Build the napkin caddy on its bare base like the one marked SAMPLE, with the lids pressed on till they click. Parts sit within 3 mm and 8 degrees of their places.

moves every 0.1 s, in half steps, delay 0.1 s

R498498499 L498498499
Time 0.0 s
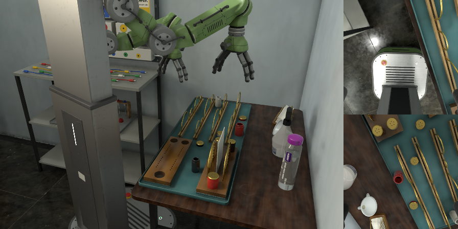C527 R561596525500600500425500566126t518426647i518574647m482574647r482426647e491558504 L501622595500600500575500434126t518574647i518426647m482426647r482574647e429576573

hold
Re506516502 Le500498500
hold
Re506516502 Le500498500
hold
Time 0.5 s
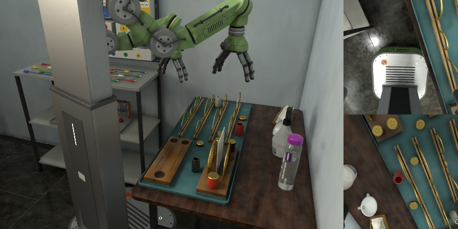C527 R561596525500600500425500566126t518426647i518574647m482574647r482426647e492560504 L501622595500600500575500434126t518574647i518426647m482426647r482574647e429576573

L496500499
hold
hold
hold
B500501496
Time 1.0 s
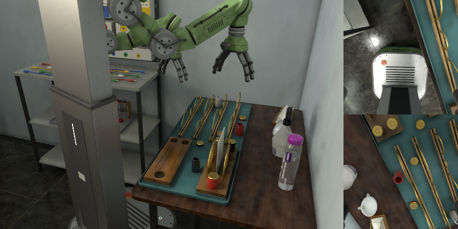C527 R561596525500600500425500566126t518426647i518574647m482574647r482426647e492561505 L501622595500600500575500434126t518574647i518426647m482426647r482574647e429575573

B499503489
B499505479
B499507469
B499509460
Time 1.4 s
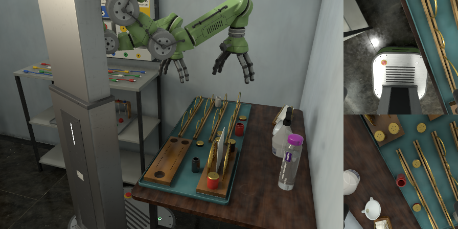C527 R560596521500600500428500569126t518426647i518574647m482574647r482426647e491561503 L503623592500600500572500431126t518574647i518426647m482426647r482574647e429575574

B498511452
B497513444
B497515438
B498516432
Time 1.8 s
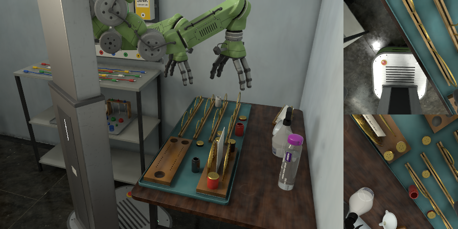C527 R554596504500600500439500580126t518426647i518574647m482574647r482426647e484561499 L509623584500600500561500420126t518574647i518426647m482426647r482574647e433575577

R496498501 B498517427
B498517424
B497518422
B497518420
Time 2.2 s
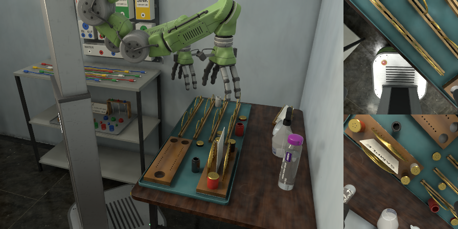C527 R541596483500600500459500591126t518426647i518574647m482574647r482426647e472561493 L515622571500600500541500409126t518574647i518426647m482426647r482574647e439575581

B497519420
B498519421
B498518424
B498516427
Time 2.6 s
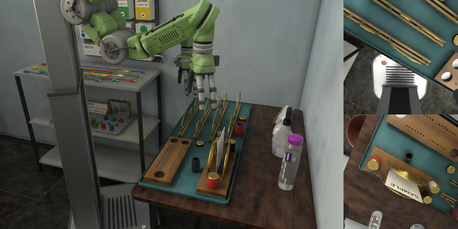C527 R522596464500600500482500598126t518426647i518574647m482574647r482426647e457561491 L518622556500600500518500402126t518574647i518426647m482426647r482574647e447575584

B497515431
B497515437
B498513445
B498511452
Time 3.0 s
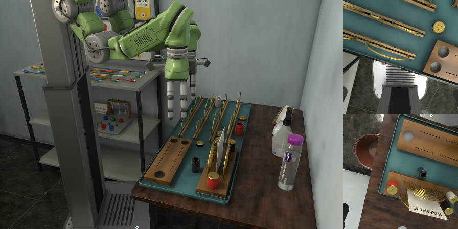C527 R504596452500600500502500600126t518426647i518574647m482574647r482426647e445561491 L518623543500600500498500400126t518574647i518426647m482426647r482574647e454575584

B498509459
B499508468
B499505478
B499503488
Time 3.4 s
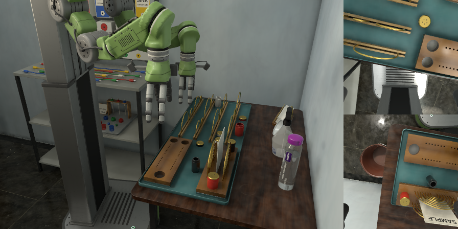C527 R492596447500600500514500599126t518426647i518574647m482574647r482426647e437561493 L517622536500600500486500401126t518574647i518426647m482426647r482574647e459575584

hold
hold
hold
hold
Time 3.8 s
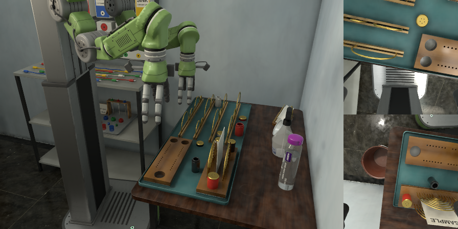C527 R491596447500600500515500599126t518426647i518574647m482574647r482426647e436561494 L517622535500600500485500401126t518574647i518426647m482426647r482574647e459575584

R498502501 L498502501
R497512503e500514500 L498514501e500514500
R497528503e500530500 L498530501e500530500
R499542502e500544500 L499542502e500540500
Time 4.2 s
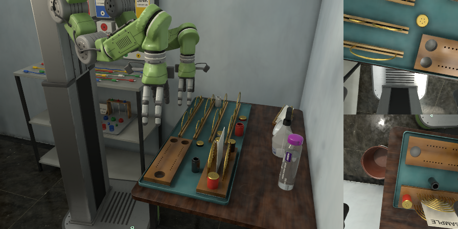C527 R490599447500600500515500599126t518426647i518574647m482574647r482426647e436563494 L517625535500600500485500401126t518574647i518426647m482426647r482574647e459576584

R500548500e500548500 L499548502e499544502
R498548501e500548500 L498548501e499546502
R498540501e500542500 L498538501e500544500
R498524501e500526500 L498522501e502536499
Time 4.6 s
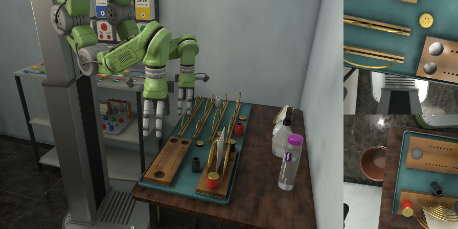C527 R491609447500600500515500599126t518426647i518574647m482574647r482426647e436573494 L517636535500600500485500401126t518574647i518426647m482426647r482574647e459586584

Re500510500
hold
hold
hold
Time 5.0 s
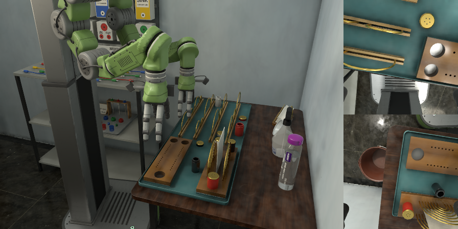C527 R490611447500600500515500599126t518426647i518574647m482574647r482426647e436576494 L516637535500600500485500401126t518574647i518426647m482426647r482574647e459591584

L499500502
R497498489500502500500 L503498505500494500500t500495500i500505500m500505500r500495500
R491494460500510500500 L507490511500480500500t500490500i500510500m500510500r500490500
R483492432500516500500e521480473 L511484518500468500500t500488500i500512500m500512500r500488500e502500499
R476492413500520500500 L514486523500464500500t500490500i500511500m500511500r500489500e503498503
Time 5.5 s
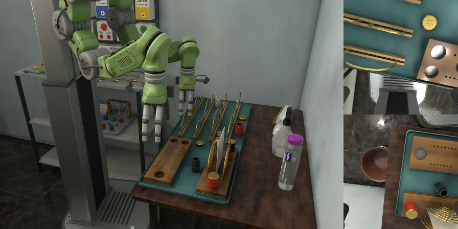C527 R490611443500600500518500598126t518426647i518574647m482574647r482426647e438576492 L517637536500600500492500400122t518569647i518431647m482431647r482569647e460590584

R462492411498524499500 L516492524500464500500t500493500i500511500m500511500r500489500
R439492424498524499500 L518494524500464500500t500495500i500511500m500511500r500489500
R423490437498524499500 L518494524500464500500t500495500i500511500m500511500r500489500
R411488449498526501500 L517496528501464498500t500494500i500511500m500511500r500489500
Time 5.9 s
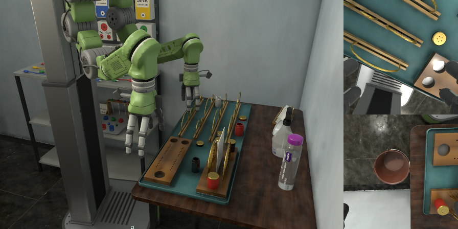C527 R482610424500600501534499594126t518426647i518574647m482574647r482426647e441572484 L521634540500600500519500402097t518558647i518445647m482445647r482555647e461590585

R407490456498526501500 L517498528501462498500t500493500i500511500m500511500r500489500
R405492461498524501500 L517498526500464500500t500492500i500511500m500511500r500489500
R411494463499522502500 L518496524500464500500t500491500i500512500m500512500r500488500
R424498469499520502500 L518498524502464501500t500491500i500512500m500512500r500488500
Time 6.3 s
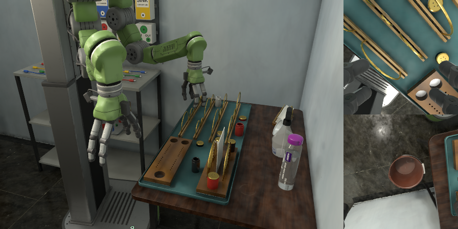C527 R462608413501600500552499586126t518426647i518574647m482574647r482426647e438571482 L525634546500600500546500411076t518550647i518458647m482458647r482542647e462590585

R444500477499516502500 L518500524502464501500t500491500i500512500m500512500r500488500
R472500490 L517500526500464500500t500491500i500512500m500512500r500488500
R492498500 L517500528500464500500t500488500i500513500m500513500r500487500
Re499478512 L517500526501464498500t500488500i500513500m500513500r500487500
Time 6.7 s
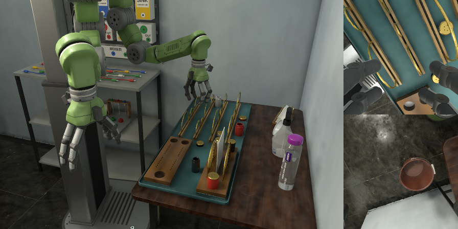C527 R450608408500600501561499579126t518426647i518574647m482574647r482426647e436570479 L530634551499600500569500427051t518539647i518472647m482472647r482528647e464591586

L517502526501464498500t500487500i500506500m500506500r500494500
L517504526500464500500t500487500i500506500m500506500r500494500
L518506524500464500500i500502499m500502499r500498499
Re497478510 L517510522500464500500t500494498i500512496m500512496r500488496e506504502
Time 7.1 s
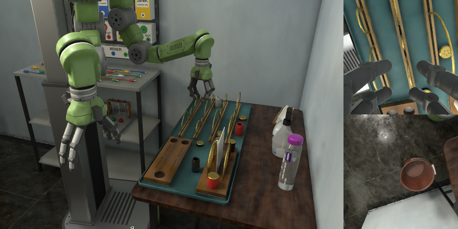C527 R450608408500600500561500579126t518426647i518574647m482574647r482426647e436570479 L534634556500600500586500449025t518523647i518482647m482482647r482518647e465591586

L509510517500470500500t500498500i500502500m500502500r500498500e503508503
L505504512501484498500t500496499i500503499m500503499r500497499e502506501
Lt500490497i500510496m500510496r500490496
L498500501500500500500t500498500i500497501m500497501r500503501
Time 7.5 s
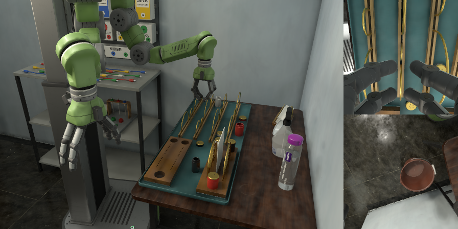C527 R450608408500600501561500579126t518426647i518574647m482574647r482426647e436568480 L537636560500600500595500468013t518517646i518488646m482488646r482512646e467592587

hold
hold
hold
R497498503 L499498502
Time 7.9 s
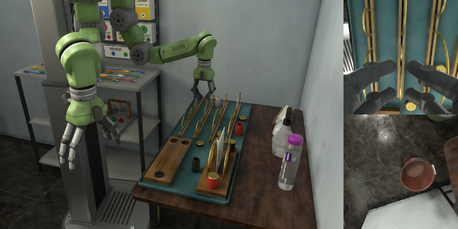C527 R450608408500600500561500579126t518426647i518574647m482574647r482426647e436568480 L536637560500600500595500468012t518514646i518486646m482486646r482514646e467592587

hold
R497496503 L497498503
hold
hold
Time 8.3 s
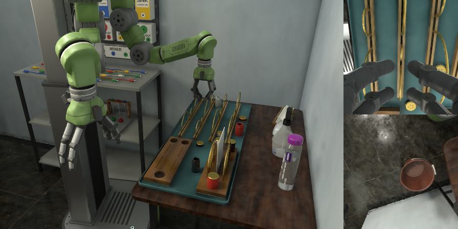C527 R450607408500600500561500579126t518426647i518574647m482574647r482426647e436568480 L536636560500600500595500468014t518515646i518485647m482485647r482515647e467592587

L498520499
L500546500
L500568500
L500582500
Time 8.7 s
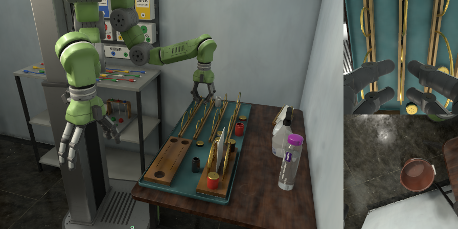C527 R450607408500600500561500579126t518426647i518574647m482574647r482426647e436568480 L536641560499600500595501468014t518515646i518485647m482485647r482515647e466593587

L498588499
L499584498
L498566499
L498542501
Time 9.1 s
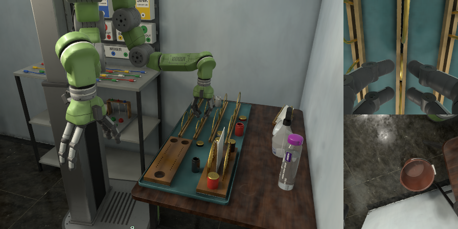C527 R450607408500600500561500579126t518426647i518574647m482574647r482426647e436568480 L537660559499600500595501468014t518515646i518485647m482485647r482515647e465594587

L499520502
L499506502
hold
hold
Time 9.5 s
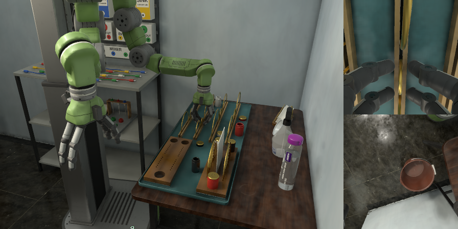C527 R450607408500600500561500579126t518426647i518574647m482574647r482426647e436568480 L537666559500600500595501468014t518515646i518485647m482485647r482515647e466595587

Lt500498500i500503500m500503500r500497500
Lt500496500i500505500m500505500r500495500
Lt500496500i500505500m500505500r500495500
Lt500496500i500505500m500505500r500495500
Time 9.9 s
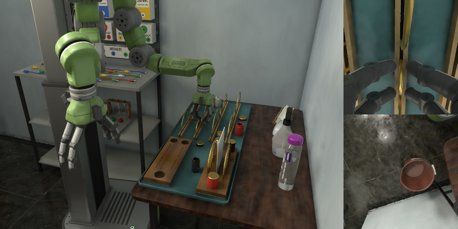C527 R450607408500600500561500579126t518426647i518574647m482574647r482426647e436568480 L537666559500600500595500468008t518512646i518488647m482488647r482512647e465595587

Lt500496500i500505500m500505500r500495500
Lt500496500i500505500m500505500r500495500
L499496502t500496500i500505500m500505500r500495500
L499478502t500499499i500503498m500503498r500497498
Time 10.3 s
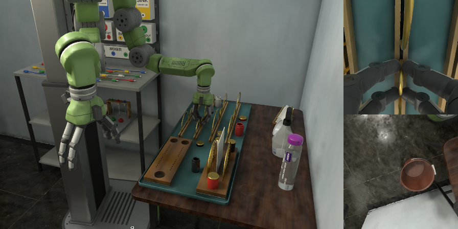C527 R450607408500600500561500579126t518426647i518574647m482574647r482426647e436568480 L537666559500600500595500468000t518508647i518492647m482493647r482507647e465595587

L498458501t500497498i500507496m500506497r500494497
L498444501
L496438499i500505498m500505498r500495498
L486446485
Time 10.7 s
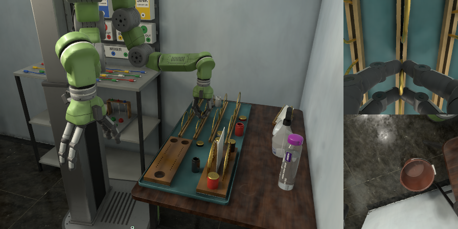C527 R450607408500600500561500579126t518426647i518574647m482574647r482426647e436568480 L536656559500600500595500468000t519508646i518494646m482494646r482506646e465595587

L467462469t500496498
L450474450
L439482432
L440488422
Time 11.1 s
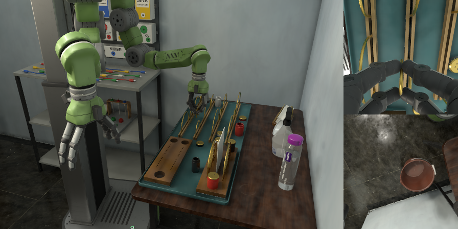C527 R450607408500600500561500579126t518426647i518574647m482574647r482426647e436568480 L529648550500600500595500468000t519508646i518493646m482494646r482506646e462594587

L441494418
L446498415
L451500412
L456504410
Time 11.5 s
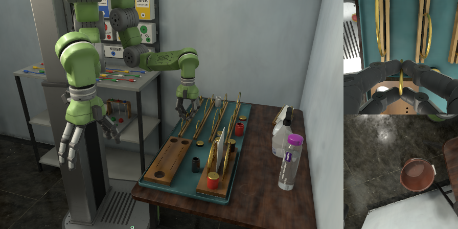C527 R450607408500600500561500579126t518426647i518574647m482574647r482426647e436568480 L516647532500600501595500468000t519508646i518493646m482494646r482506646e460594584

L461504407
L465506406
L468510405
L472514404
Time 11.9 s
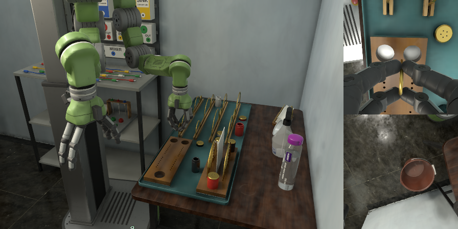C527 R450607408500600500561500579126t518426647i518574647m482574647r482426647e436568480 L508649511500600501595500468000t519508646i518493646m482494646r482506646e463592574

L478516406
L481520415
L488526430
L494532458
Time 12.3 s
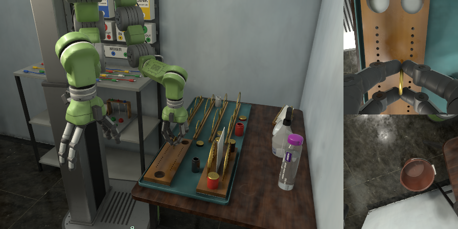C527 R450607408500600500561500579126t518426647i518574647m482574647r482426647e436568480 L504653491500600501595501468000t519508646i518493646m482494646r482506646e467587560

L497532482
L499520498
hold
hold
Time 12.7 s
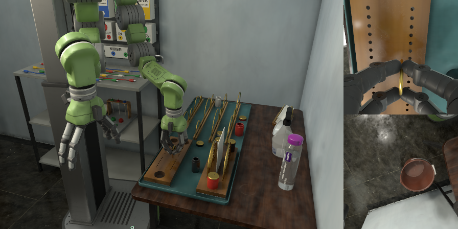C527 R450607408500600500561500579126t518426647i518574647m482574647r482426647e436568480 L503659486500600501595500468000t519508646i518493646m482494646r482506646e468584554

hold
L511500499
L520500496
L516498496
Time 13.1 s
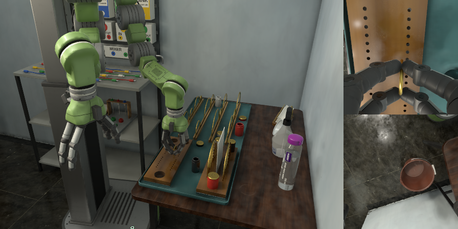C527 R450607408500600500561500579126t518426647i518574647m482574647r482426647e436568480 L505659486500600500595500468000t519508646i518493646m482494646r482506646e469584554

hold
L499500502
L499502502
L499502502
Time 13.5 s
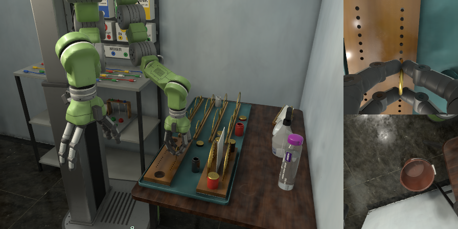C527 R450607408500600500561500579126t518426647i518574647m482574647r482426647e436568480 L506659486500600500595500468000t519508646i518493646m482494646r482506646e470583553

L499502502
L498504501
L498504501
L497504503
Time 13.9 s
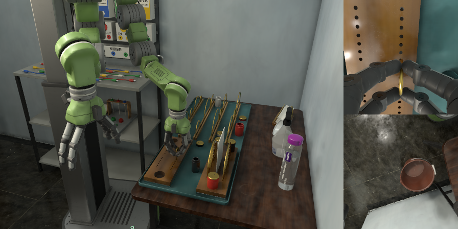C527 R450607408500600500561500579126t518426647i518574647m482574647r482426647e436568480 L506660486500600500595500468000t519508646i518493646m482494646r482506646e470583552

hold
L499504504
hold
L499502504
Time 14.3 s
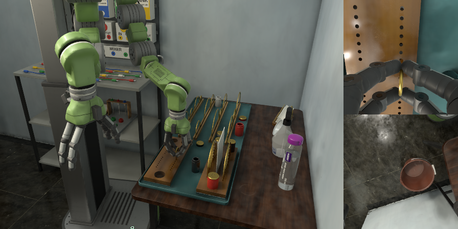C527 R450607408500600500561500579126t518426647i518574647m482574647r482426647e436568480 L506661486500600500595500468000t519508646i518493646m482494646r482506646e470583552

hold
hold
L496502505
L496502507
hold
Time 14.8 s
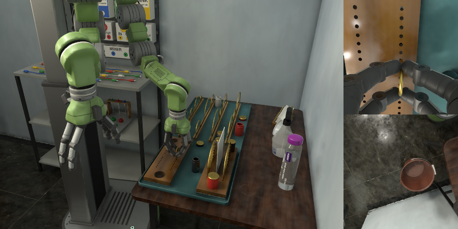C527 R450607408500600500561500579126t518426647i518574647m482574647r482426647e436568480 L506661486500600500595500468000t519508646i518493646m482494646r482506646e470583552

hold
hold
L499500502
L499502502
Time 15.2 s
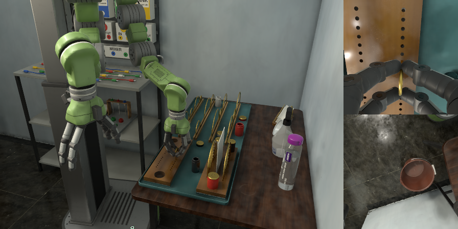C527 R450607408500600500561500579126t518426647i518574647m482574647r482426647e436568480 L506661486500600500595500468000t519508646i518493647m482494646r482506646e470583553

hold
hold
hold
L498504501
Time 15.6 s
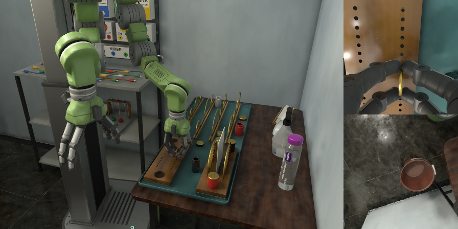C527 R450607408500600500561500579126t518426647i518574647m482574647r482426647e436568480 L506661486500600500595500468000t519508646i518493647m482494646r482506646e470583553

L498508501t499498500i501506498r501495498
L499512502
L501512502
hold
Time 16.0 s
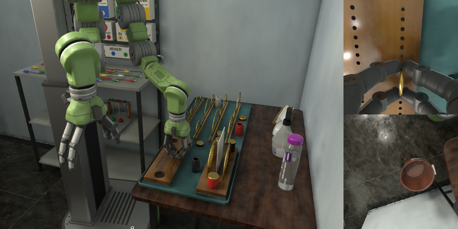C527 R450607408500600500561500579126t518426647i518574647m482574647r482426647e436568480 L506664486500600500595500468000t518509647i518494647m482494646r482506646e470583552

L499500502i501504498m501504498r501496498
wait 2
Lt500499499i500502499m500502499r500498499
Lt500501500i500501500m500500501r500500501
Li500499500m500499500r500501500
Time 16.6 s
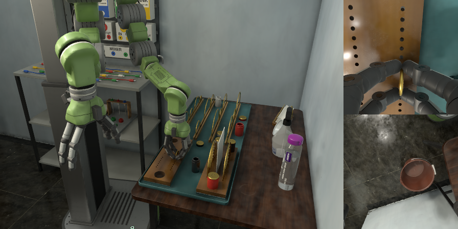C527 R450607408500600500561500579126t518426647i518574647m482574647r482426647e436568480 L506664486500600500595500468000t518508647i518493647m482493646r482506646e471583552

Lt500502500i500498500m500498500r500502500
Lt500502500i500498500r500502500
Lt500503500i500497500m500497500r500503500
Lt500505500i500493500m500494500r500506500
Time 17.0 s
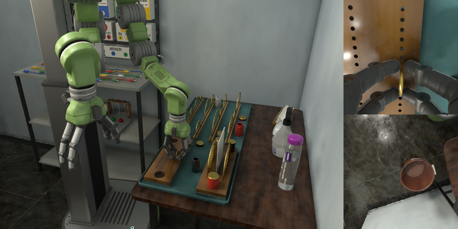C527 R450607408500600500561500579126t518426647i518574647m482574647r482426647e436568480 L506664486500600500595500468004t518511647i518491647m482491647r482509647e471583552

Lt500504500i500494500m500494500r500506500
hold
hold
L498486501
